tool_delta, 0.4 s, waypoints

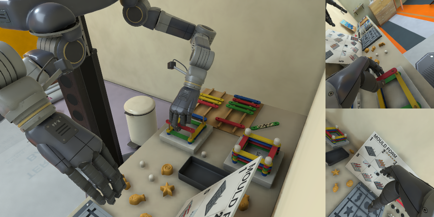R -153 344 279, 0 100 0, 90 0 -43, 96, tips 15 -12 123, 21 106 124, 4 106 125, -13 107 122, -28 104 102. L 22 527 635, -3 100 2, 58 0 82, 14, tips 15 -32 124, 24 -61 126, 7 -61 125, -9 -41 65, -21 -39 58. Base. Camera 1397, -4 58 81, 100 7 0

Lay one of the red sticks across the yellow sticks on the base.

R500500500500500500500 L499500516500500500496t501498499i500502499m500501500r500500500l500500500 B500500500
